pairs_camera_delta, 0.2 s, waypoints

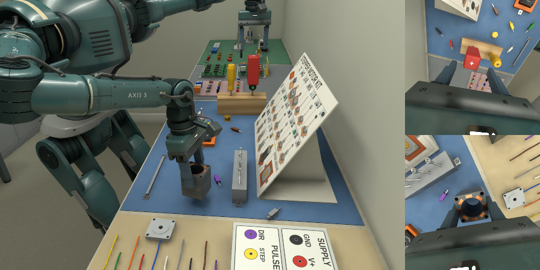R -17 97 726, 18 89 41, -39 45 -81, 57. L 186 -325 1094, 5 88 48, -99 0 11, 70. Base. Camera 516, -5 -87 -48

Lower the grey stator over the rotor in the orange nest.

R: position x=+1 y=-60 z=+17 rotation rx=-0.1 ry=-1.9 rz=-1.6 grip=-10 | L: position x=+0 y=+0 z=+0
